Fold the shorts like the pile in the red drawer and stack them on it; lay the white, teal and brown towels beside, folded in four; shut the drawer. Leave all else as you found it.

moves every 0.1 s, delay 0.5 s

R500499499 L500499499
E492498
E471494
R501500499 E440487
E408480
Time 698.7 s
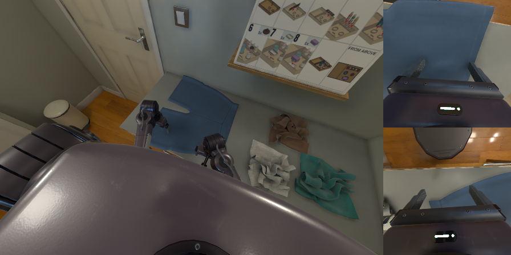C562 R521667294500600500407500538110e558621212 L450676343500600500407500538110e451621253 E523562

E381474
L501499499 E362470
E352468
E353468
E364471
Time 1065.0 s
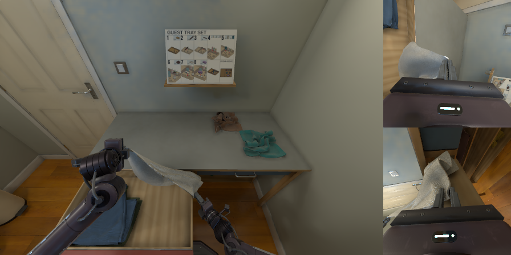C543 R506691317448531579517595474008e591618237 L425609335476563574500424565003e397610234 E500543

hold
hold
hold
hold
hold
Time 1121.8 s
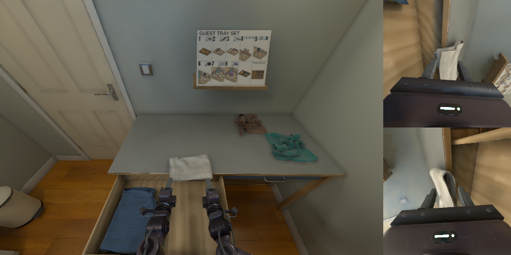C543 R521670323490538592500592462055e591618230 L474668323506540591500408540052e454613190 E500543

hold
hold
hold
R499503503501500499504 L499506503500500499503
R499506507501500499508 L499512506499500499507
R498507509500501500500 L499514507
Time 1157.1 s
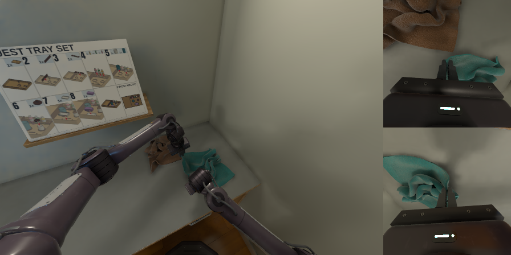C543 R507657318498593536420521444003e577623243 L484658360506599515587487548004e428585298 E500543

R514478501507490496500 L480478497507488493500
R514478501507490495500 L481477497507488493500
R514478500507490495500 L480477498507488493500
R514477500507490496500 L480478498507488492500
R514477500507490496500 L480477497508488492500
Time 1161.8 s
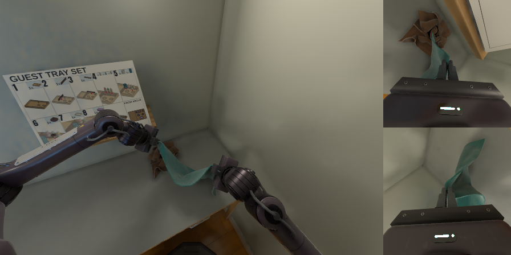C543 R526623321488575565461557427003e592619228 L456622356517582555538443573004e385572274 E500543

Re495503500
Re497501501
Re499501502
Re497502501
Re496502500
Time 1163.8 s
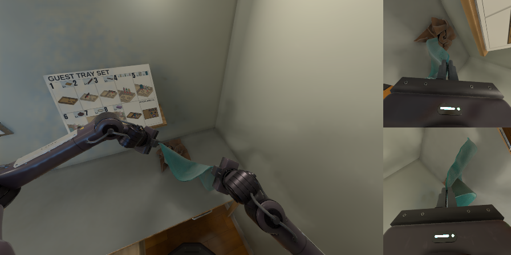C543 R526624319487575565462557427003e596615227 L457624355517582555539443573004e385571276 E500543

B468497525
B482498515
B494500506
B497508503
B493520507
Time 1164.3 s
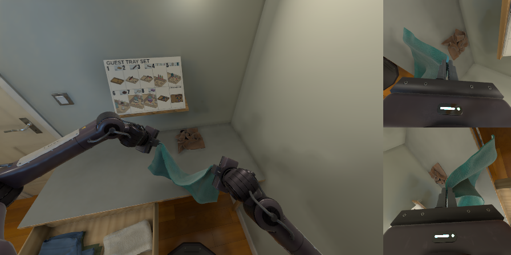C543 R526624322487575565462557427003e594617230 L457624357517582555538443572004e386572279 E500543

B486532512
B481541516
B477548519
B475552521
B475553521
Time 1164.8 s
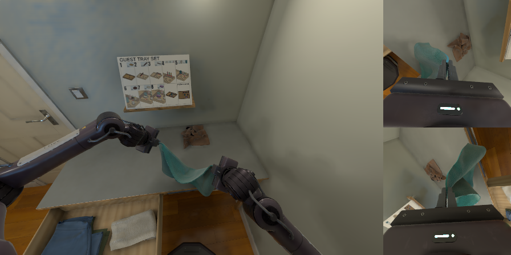C543 R525625321487575565462557427003e593617227 L456625357517582555539443573004e384572274 E500543

B476551519
B479546518
B482539516
B486529512
B491519507
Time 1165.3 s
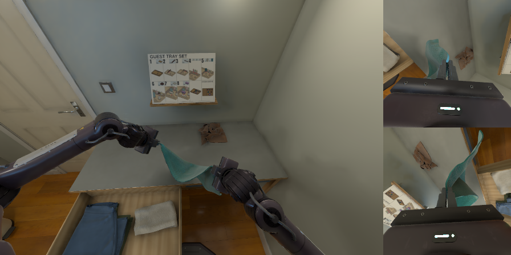C543 R526624321487575565462557427003e600616230 L456624356517581555538443572004e388572276 E500543

hold
hold
hold
hold
hold
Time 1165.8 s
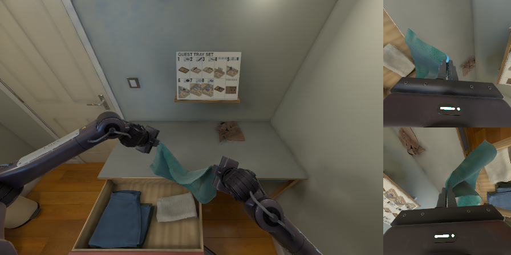C543 R527624321488575565462557427003e598617228 L458624357518581555538443572004e388572276 E500543

hold
hold
hold
hold
hold
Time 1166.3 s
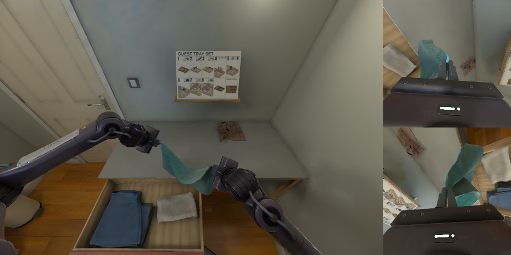C543 R525625321487575565462557427003e593617227 L456624356517582555539443573004e384572273 E500543

hold
hold
hold
hold
hold
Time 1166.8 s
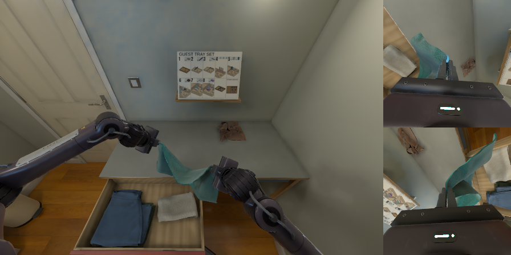C543 R526624321487575565462557427003e595616228 L457624357517582555538443573004e385572274 E500543

hold
hold
hold
hold
hold
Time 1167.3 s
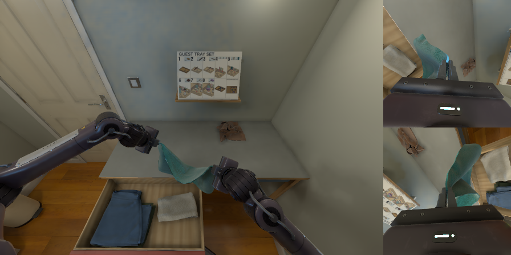C543 R526624321487575565462557427003e595616228 L457624357517582555538443573004e385572274 E500543

hold
hold
hold
hold
hold
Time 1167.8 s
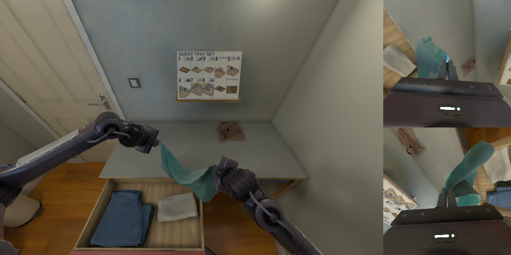C543 R526624321487575565462557427003e595616228 L457624357517582555538443573004e385572274 E500543

hold
hold
hold
hold
hold
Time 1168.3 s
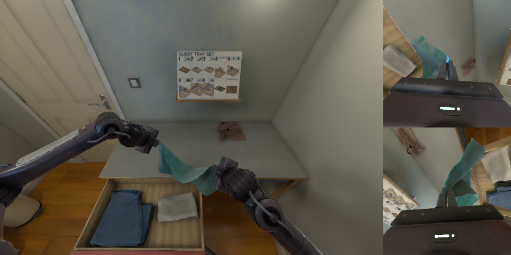C543 R526624321487575565462557427003e595616228 L457624357517582555538443573004e385572274 E500543

hold
hold
hold
hold
hold
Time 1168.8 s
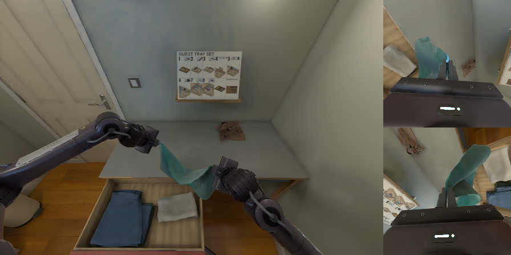C543 R526624321487575565462557427003e595616228 L457624357517582555538443573004e385572274 E500543

hold
hold
hold
hold
hold
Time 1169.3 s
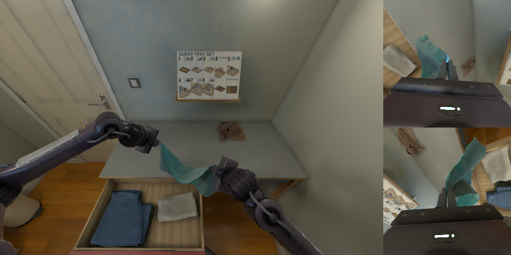C543 R526624321487575565462557427003e595616228 L457624357517582555538443573004e385572274 E500543

hold
hold
hold
hold
hold
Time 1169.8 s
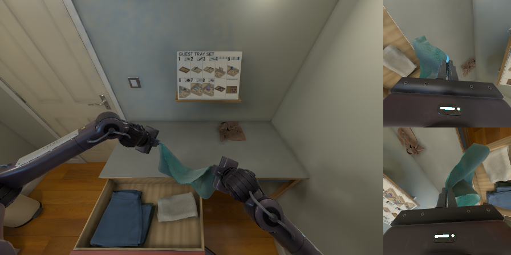C543 R526624321487575565462557427003e595616228 L457624357517582555538443573004e385572274 E500543

hold
hold
hold
hold
hold
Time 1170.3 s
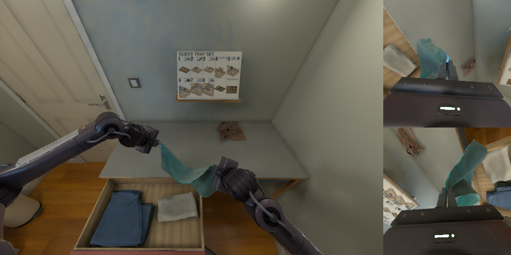C543 R526624321487575565462557427003e595616228 L457624357517582555538443573004e385572274 E500543

hold
hold
hold
hold
hold
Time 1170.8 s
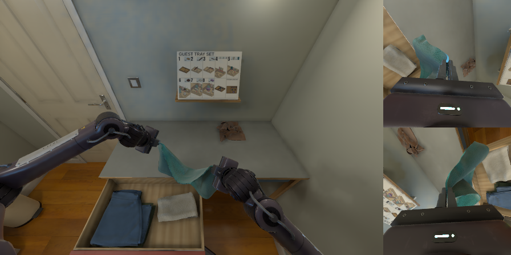C543 R526624321487575565462557427003e595616228 L457624357517582555538443573004e385572274 E500543

hold
hold
hold
hold
hold
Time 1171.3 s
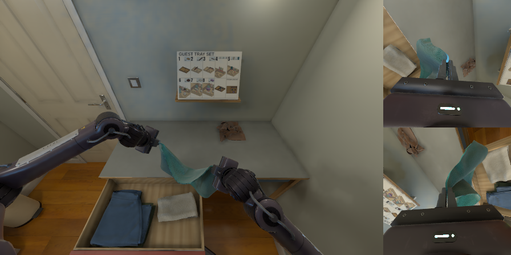C543 R526624321487575565462557427003e595616228 L457624357517582555538443573004e385572274 E500543

hold
hold
hold
hold
hold
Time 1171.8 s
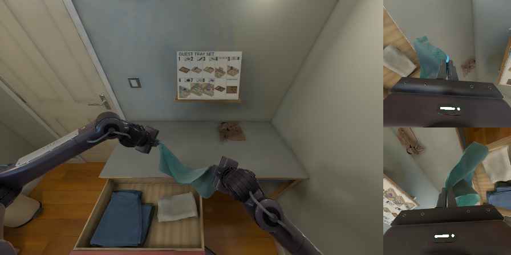C543 R526624321487575565462557427003e595616228 L457624357517582555538443573004e385572274 E500543

hold
hold
hold
hold
hold
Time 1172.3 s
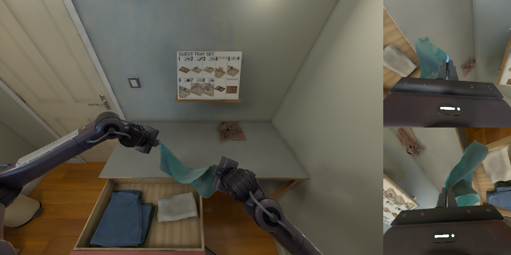C543 R526624321487575565462557427003e595616228 L457624357517582555538443573004e385572274 E500543

hold
hold
hold
hold
hold
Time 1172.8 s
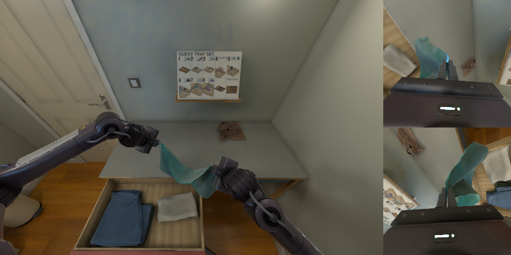C543 R526624321487575565462557427003e595616228 L457624357517582555538443573004e385572274 E500543

hold
hold
hold
Re502499506
Re505497510
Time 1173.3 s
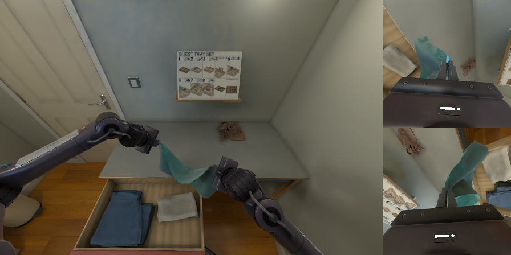C543 R526624321487575565462557427003e595616228 L457624357517582555538443573004e385572274 E500543

Re505498512
Re504498513
Re503498514
Re501499514
Re500499516
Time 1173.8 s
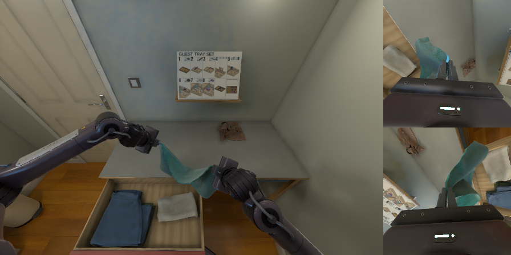C543 R526624321487575565462557427003e595616229 L457624357517582555538443573004e385572274 E500543

Re500499517
Re500498518
Re499498519
Re498497520
R501499499500499499500e493502513 L499499497500499500500
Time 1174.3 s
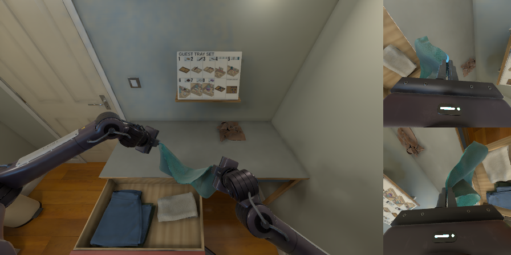C543 R526624321487575565462557427003e599614236 L457624356517582555538443573004e385572274 E500543

R507499503500497498500e476518487 L497499491500496499500
R513499506500495497500e457531464 L494500486501493498500
R517499506500494496500e447530458 L493499484501492498500
R518500507501494495500e444522464 L493499485501492498500
R519501508501494495500e445515473 L493500486500492498500
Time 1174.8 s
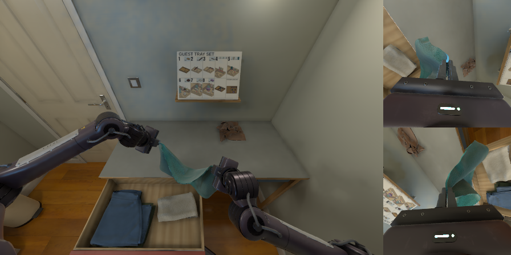C543 R526624321487575565462557427003e600612246 L456624356517582555538443573004e385572274 E500543

R519501509500494495500 L494501487500492498500
R519501509500494495500 L494500487501492498500
R519501509501494496500 L494500486501491498500
R518500507501494496500 L494500484500492498500
R517499507500494496500 L494500484500492499500
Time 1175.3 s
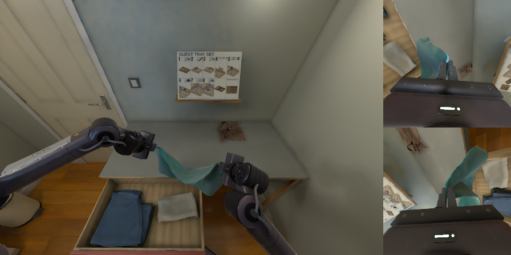C543 R533624326485576564474559424003e578624231 L453624350512580558527441576004e382571270 E500543

R518500508500494496500 L495499485501492499500
R518500508501494496500 L495500486501492498500
R518500508501494496500 L494500486500492498500
R515500506500495496500e493500516 L494500487500493498500
R509500503e501500511 L497499492
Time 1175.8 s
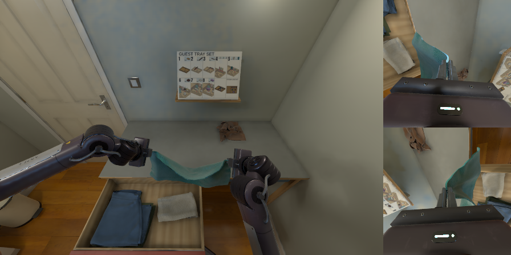C543 R543625331484577562488561422003e554626225 L449625342506580560513440579004e379570265 E500543

Re502500505
hold
hold
L501499499501499500500
hold
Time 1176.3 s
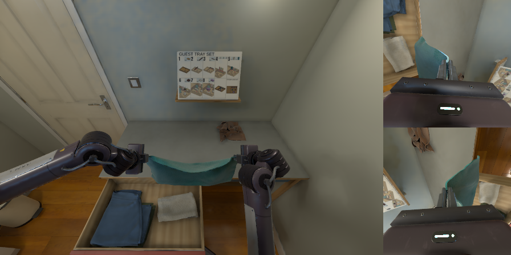C543 R552625335482578561500561421003e544626231 L446625335500579561500439579004e378570262 E500543

hold
L502499499500500500500
hold
L501499499
hold
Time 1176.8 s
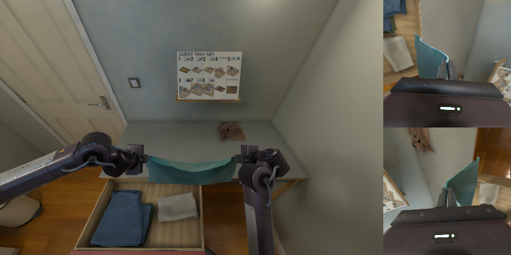C543 R552626335483578560500561421003e545626232 L446625335500579562500438579004e377569261 E500543

hold
hold
hold
hold
hold
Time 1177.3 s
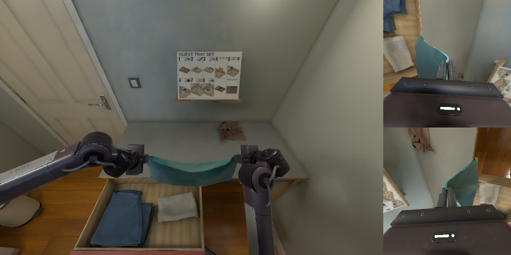C543 R552626335483578560500561421003e545626232 L446625335500579562500438579004e378570262 E500543

hold
hold
hold
hold
hold
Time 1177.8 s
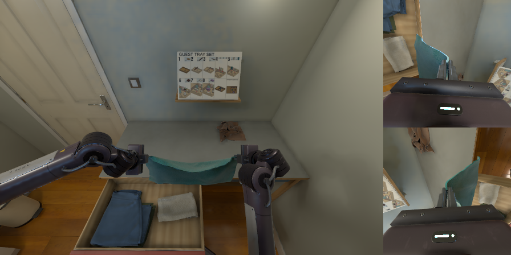C543 R552626335483578560500561421003e545626232 L446625335500579562500438579004e378570262 E500543

hold
hold
hold
hold
hold
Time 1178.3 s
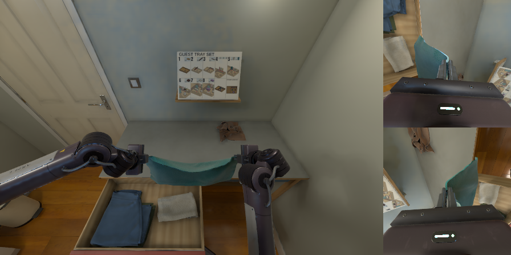C543 R552626335483578560500561421003e545626232 L446625335500579562500438579004e378570262 E500543

hold
hold
hold
hold
hold
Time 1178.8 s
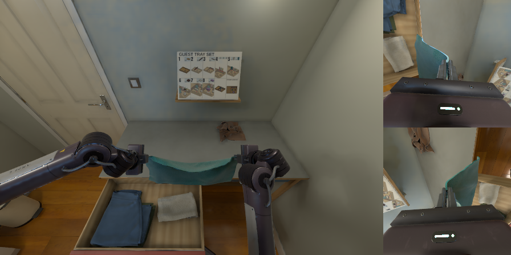C543 R552626335483578560500561421003e545626232 L446625335500579562500438579004e378570262 E500543

hold
hold
hold
hold
hold
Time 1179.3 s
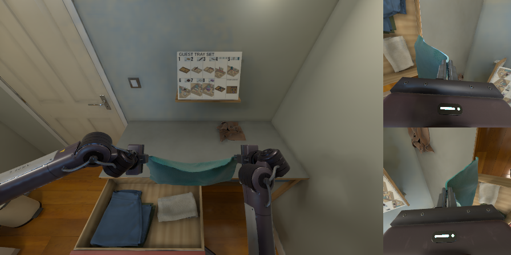C543 R552626335483578560500561421003e545626232 L446625335500579562500438579004e378570262 E500543

hold
hold
hold
R503499499500499500500e499501505 L499499499
R505499499e500501506 L497499499500500499500
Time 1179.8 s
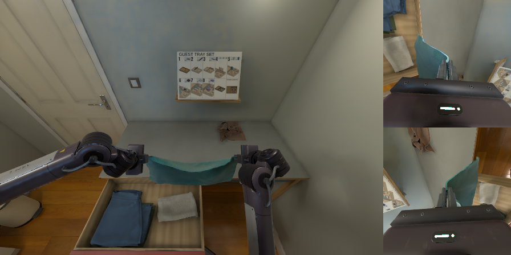C543 R552626335483578560500561421003e545626232 L446625335500579562500438579004e378570262 E500543

R505499500e500500506 L496499500500501498500
R505499500e500500506 L496499500
R505499499e500500506 L496499499501501499500
R505499499e502500506 L497499499
Re502501505 L499499499500500499500
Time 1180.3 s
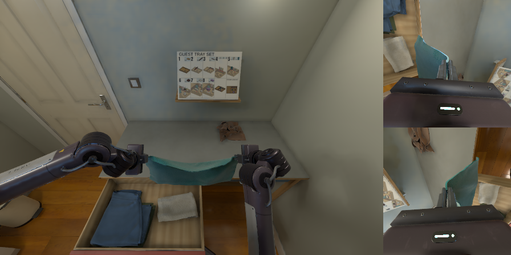C543 R552625335482578560500561421003e545626232 L445625335500579562500438579004e377569261 E500543

hold
hold
hold
R501499499 L501498499
hold
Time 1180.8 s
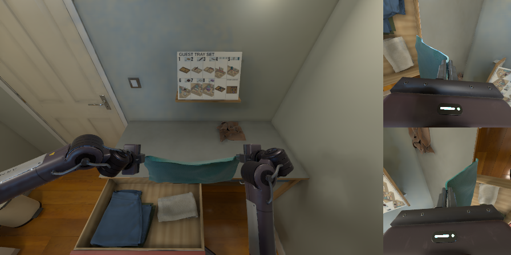C543 R555625336482578560500561421003e545626234 L443625336503578562500438578004e375567256 E500543

R501501499e498502503 L501500499
R501506499e498507502 L501506499e500507501
R501513499e499515502 L501513499e500514501
R501520499e496519502 L501519499e500520500
R501500499e504503502 L501499499e501503502
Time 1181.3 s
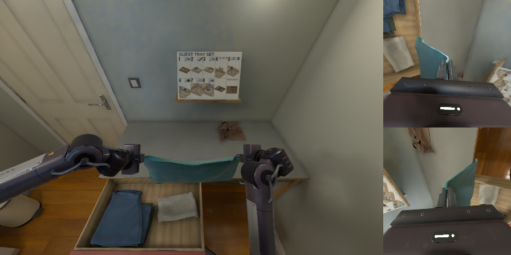C543 R555625336482578560500561421003e546626235 L442625336503579562500438579004e375567256 E500543

Re503491502 Le501491502
hold
hold
hold
hold
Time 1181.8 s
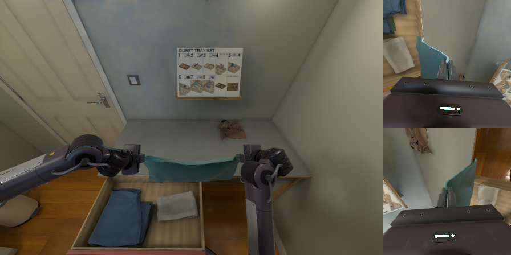C543 R554626336482578560500561421003e544625234 L442626336503579561500439579004e375566256 E500543

R501499499
hold
hold
hold
hold
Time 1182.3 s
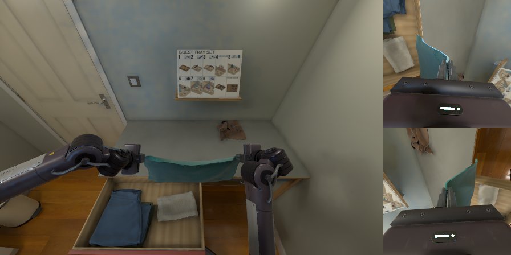C543 R555625336482578560500561421003e545626235 L443626336503579562500438579004e375566256 E500543

hold
hold
hold
hold
hold
